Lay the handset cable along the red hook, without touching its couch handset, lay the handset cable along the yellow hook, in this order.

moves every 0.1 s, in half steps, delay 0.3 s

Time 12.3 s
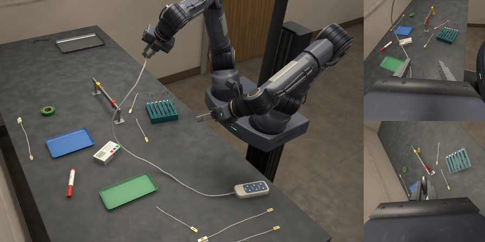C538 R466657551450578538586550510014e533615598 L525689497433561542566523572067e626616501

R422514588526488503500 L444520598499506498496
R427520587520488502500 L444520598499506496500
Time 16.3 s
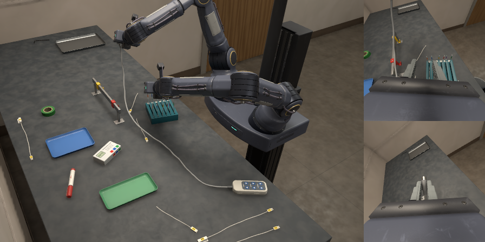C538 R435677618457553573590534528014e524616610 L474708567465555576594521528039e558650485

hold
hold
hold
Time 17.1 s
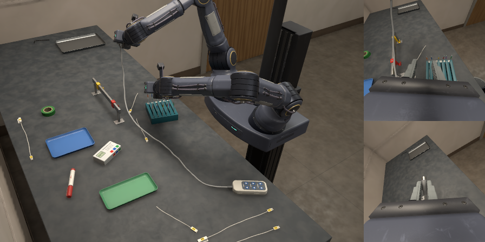C538 R435677618457553573590534528014e524616610 L473708567465555576594521528039e558650485

L431520465504490495500
L434526475506488495500
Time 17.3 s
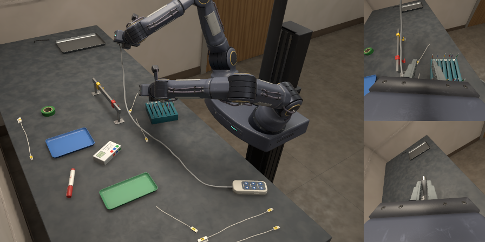C538 R435677618457553573590534529014e524616610 L467709561464555575593518532039e557652486

L442530493503490497500
L452532509502494499500
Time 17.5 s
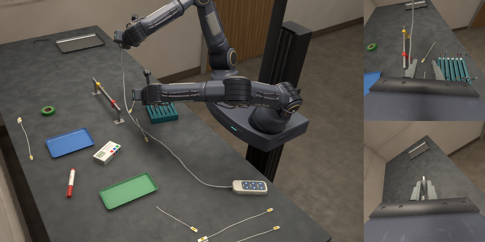C538 R435677617457553573590534529014e524616610 L459711557462555575592516535036e553655487

L464526525
L473524530500498500497
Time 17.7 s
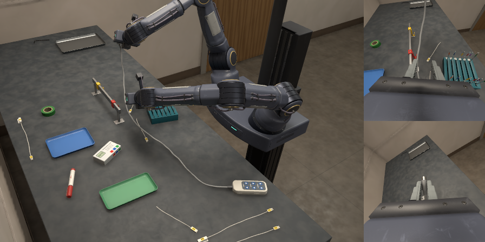C538 R435677617457553573590534529014e524616611 L451715555460554574591513539036e547662490

L483520530500500500497
L489516524
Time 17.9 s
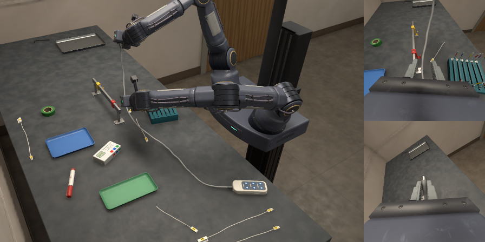C538 R435677618457553573590534529014e524616611 L448718556460554574591512540036e545664492

L496508513
hold
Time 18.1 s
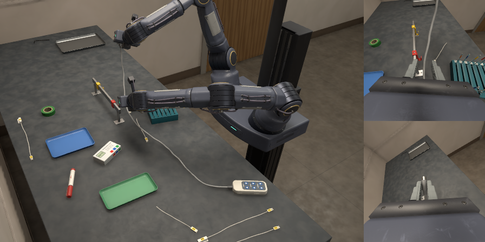C538 R435677618457553573590534528014e524616611 L444721560460554574591512540036e541668497

hold
L504496499500498500467
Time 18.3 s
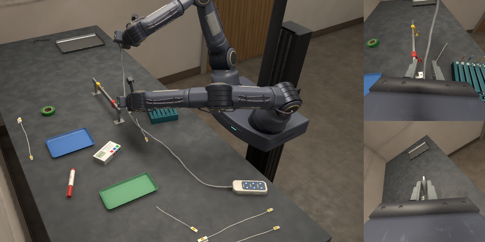C538 R435677618457553573590534528014e524616611 L444722562460554574591512540033e540669498

hold
hold
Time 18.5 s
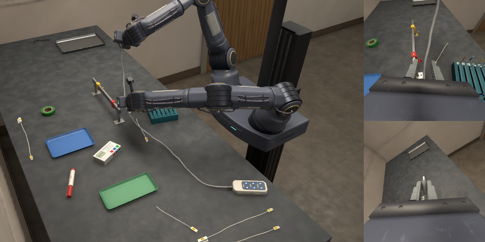C538 R435677618457553573590534528014e524616611 L443722562460554574591512540033e540669498

hold
hold
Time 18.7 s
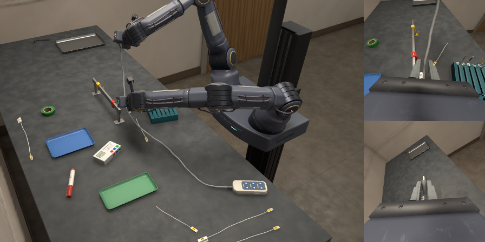C538 R435677618457553573590534528014e524616610 L444722562460554574591512541006e540669498

L502498501
hold
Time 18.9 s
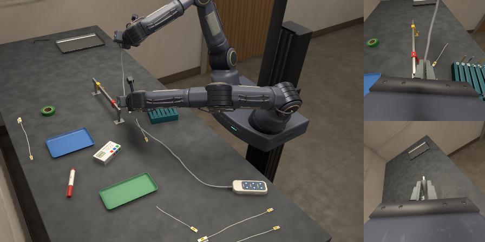C538 R435677618457553573590534528014e524616610 L444722562460554574591512541005e540669498

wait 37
R488520513494498500500 L504502501491492495500
R472542525489496501500 L505506504482484491500
R463558533485494500500 L506508508476480489500
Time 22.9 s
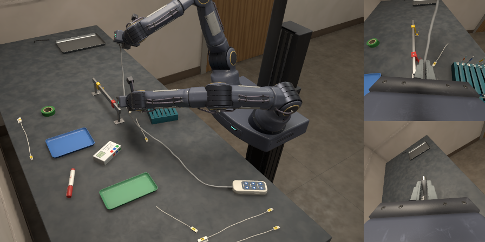C538 R435677618457553573590534528014e524616610 L444722562460554574591512541005e540669498

R464562529485492500500 L506510508477478487500
R464568525485492500500 L508510507475476486500
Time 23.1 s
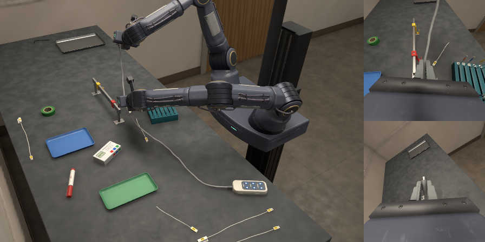C538 R432682620456556570589535528014e522617611 L444723562458559568589511545005e540664501

R463572520485492500500 L508510507475476486500
R464576517485492500500 L507512504475476486500
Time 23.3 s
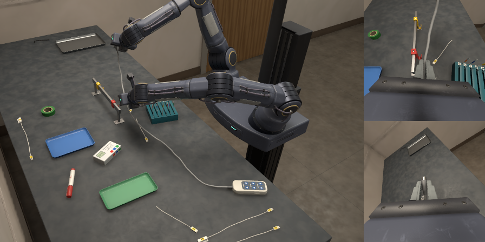C538 R427688623454560566589536529014e520618611 L444724563456566560586511551005e541659506

R465578513485492500500 L507512504477476487500
R467582507484494499500 L505514504475476486500
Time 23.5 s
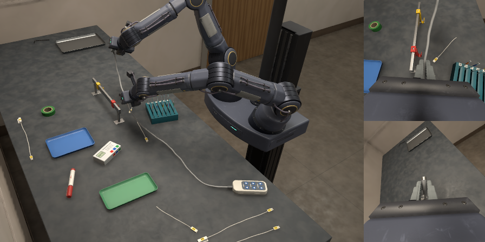C538 R423696626453563562588537529014e516620611 L445725564454574550581512557005e541653513

R468582501484494499500 L503514503475478486500e496496578
R470580497485492500500 L503514503477478487500
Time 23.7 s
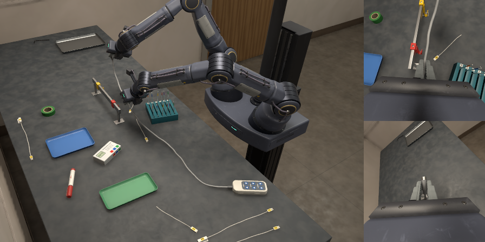C538 R419704627452566558587539529014e512623610 L445727564454580540577513562005e542650521

R471576494487492501500 L504516501476478489500
R474570490487494501500 L502514501478480489500
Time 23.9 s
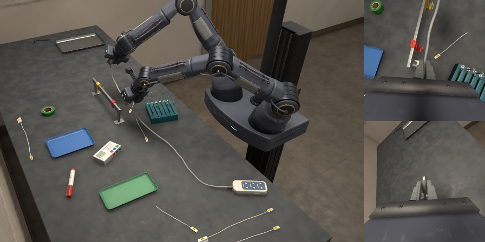C538 R416713628451569553587540528014e507626610 L445729565456585529572515567005e542649529

R478562491487494501500 L504512501480482490500
R489536495 L502506499489488495500
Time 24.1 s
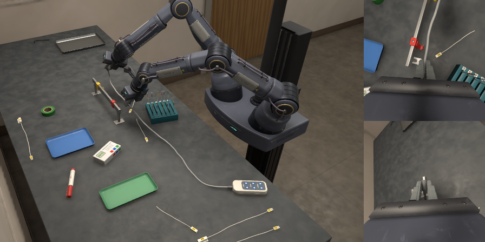C538 R412721627450572548586541529014e503630609 L445730565458589518568518571005e541649537

R499512498
R503496497500500500500 L504500499
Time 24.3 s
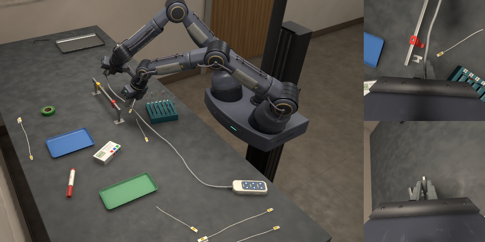C538 R409728627449574544586542529014e499633608 L445732565460591509564520574005e541651543

R502496499
hold
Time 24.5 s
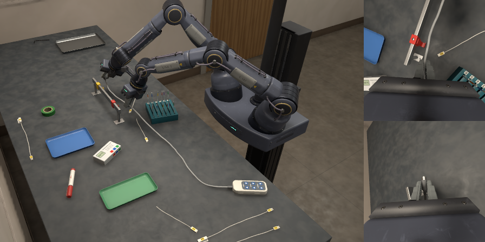C538 R409730627448574543586543529014e498634608 L445732565461592506562521575005e541652544

hold
hold
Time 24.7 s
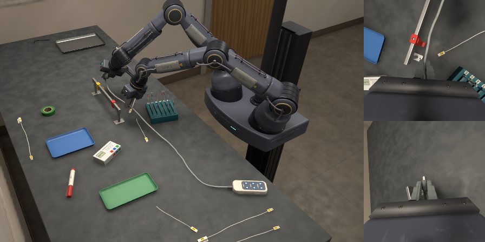C538 R409730626449574543586543529014e498634608 L445732565461592507562521575005e541652544

R490498491498502506500 L492498493501494498500
R478498483497506512500 L480502490503488497500
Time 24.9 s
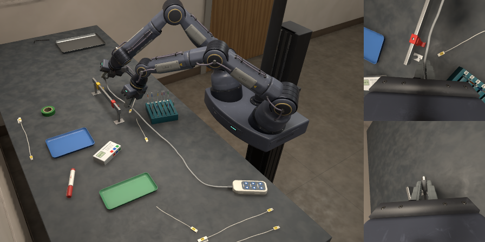C538 R409730626449574543586543529014e498634608 L445732565461592507562521575005e541652544

R473498480496508515500 L477510487505484497500
R478496483496506515500 L482518489505484497500
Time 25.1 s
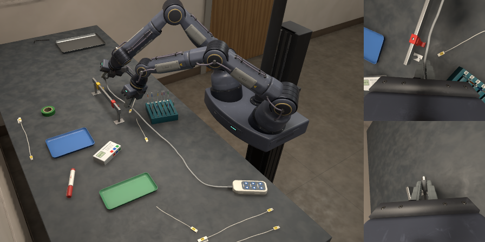C538 R409730626449574543586543529014e498634608 L445732565461592507562521576005e541652544

R490496491497504512500 L492524493502488499500
R499500496 L498528499
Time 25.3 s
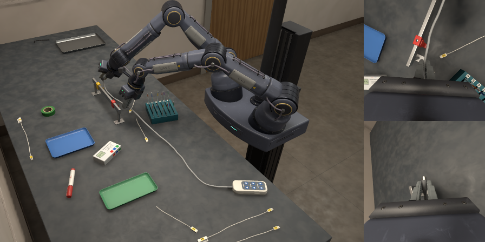C538 R405730624446572543584547526014e497636606 L442733564462592506558519579005e539655545

R503502497 L502530501500502500500
R503504497 L502528501500506500500
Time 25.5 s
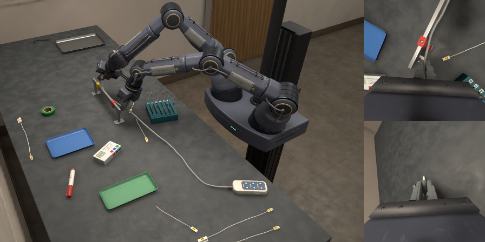C538 R403730623443570544582552523014e496637603 L440736563463593505553517583005e537660545

R502508499 L502524501500510500500
R504514499 L502518501500510500500
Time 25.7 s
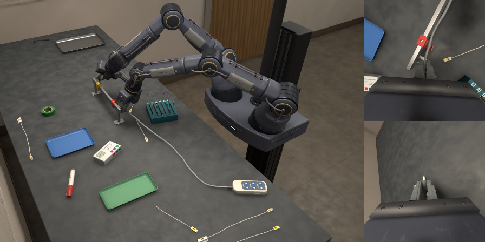C538 R403731623443570544582553523014e496638603 L440739563463593505554517583005e536662545

R504518499500496500500 L502510501500508500500
R503520497500492500500 L504504501502506501500
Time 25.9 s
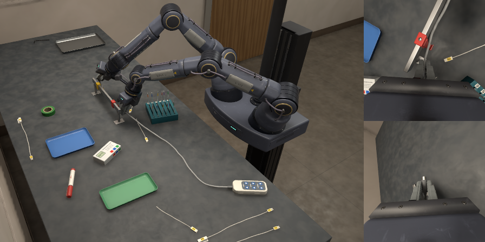C538 R403731623443570543582553523014e495638602 L440742563463593506556517581005e535663545

R503520497500492500500 L504500499
R502522499500492500500 L502498499500504500500
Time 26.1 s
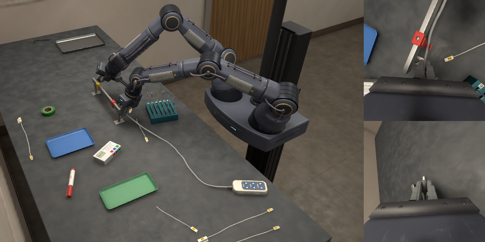C538 R403733623443570543582553523014e495639602 L440743563464593507558517579005e535664544

R502526499500492500500 L502498501
R502526499500492500500
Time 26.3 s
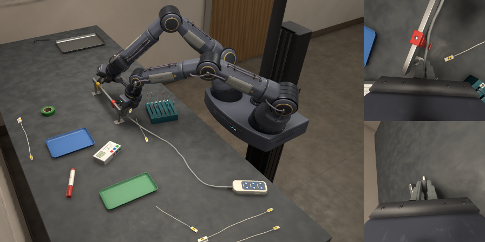C538 R403736623441570541581553526014e494640601 L440744563464593508560517578005e535664543

R502516499 L504500501499502502500
R504504499
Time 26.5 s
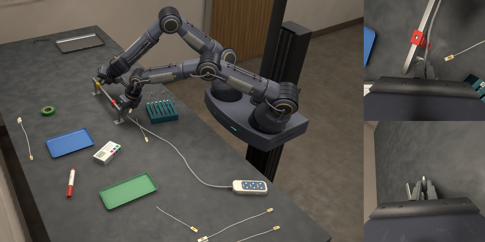C538 R403738623440570540580553528014e494641600 L440744563464593508561517578005e535664543

hold
hold
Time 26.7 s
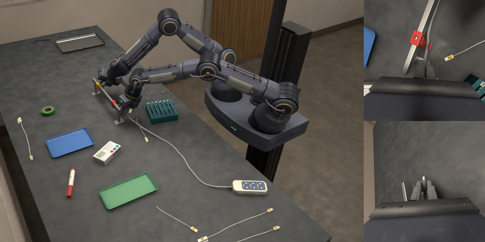C538 R403741623439570538580553530014e493643599 L440744563464593508561517577005e535664543

L506498502500500500511
R502498501500500500511 L510494503
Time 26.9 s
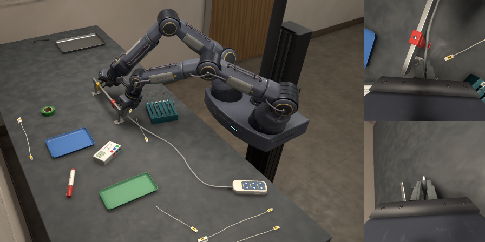C538 R403741623439570538580553530014e493643598 L440744563463593508562518577005e535664543

R504498501 L518476501
R508496500 L527454500
R524484490 L536434498
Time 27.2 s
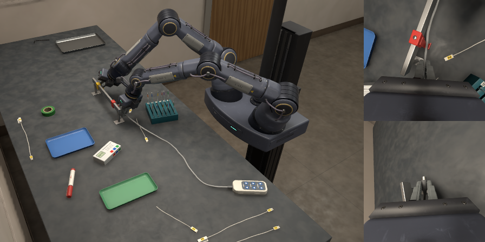C538 R403741623439570538580553530014e493643598 L440744563463593508562518577005e535664543

R541468481502500501514 L540426497501500498511
R555448483 L546420499
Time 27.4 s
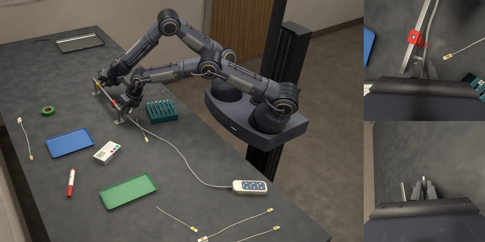C538 R403741623440570538580553530014e493643599 L442742563463593508562518577016e536661544

R564436489500500500521 L551416498500500500512
R566426502 L554414499
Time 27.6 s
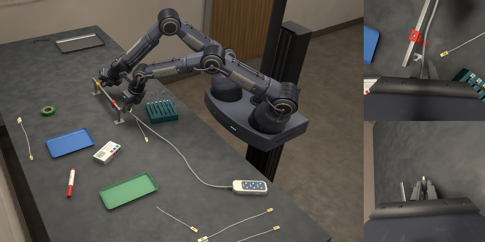C538 R404740622440570538580553530014e494641598 L445736563463593508562518577016e539654543

R562422516500500500508 L554416501500500500511
R557424527 L552422500
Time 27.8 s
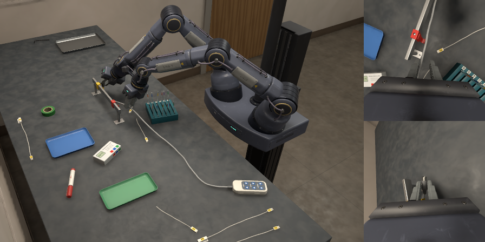C538 R409736621439569539580553530022e498637597 L449728563464593509562517577027e543647542

R552424536500500500506 L550428500
R546426542 L534452499e529472487
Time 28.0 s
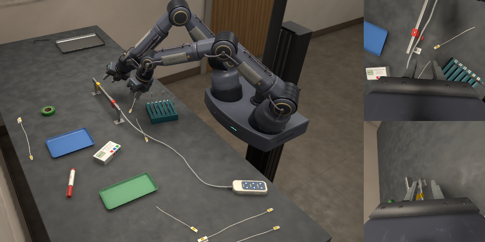C538 R417726621439570538579553530042e509626602 L456717563463593509562518577046e552636541

R539434545
R524458532
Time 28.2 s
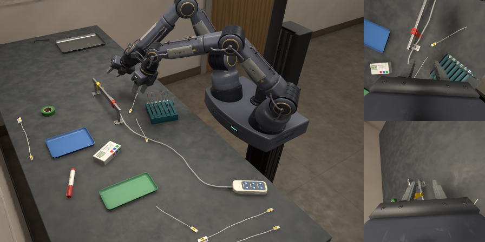C538 R422721623439570538579553530044e512623606 L460711563463593509562517577050e554633541

L502500499
hold
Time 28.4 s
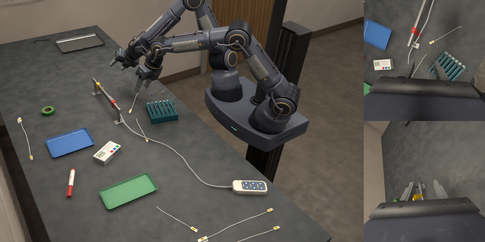C538 R427711628439570538579553530050e522617617 L464705563463593509562517577050e558630539

hold
hold
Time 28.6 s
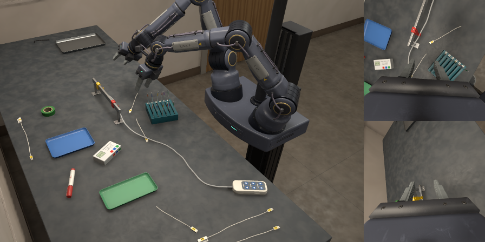C538 R429708631439570538579553530050e524616619 L463706563463593508562517577050e558630539

hold
hold
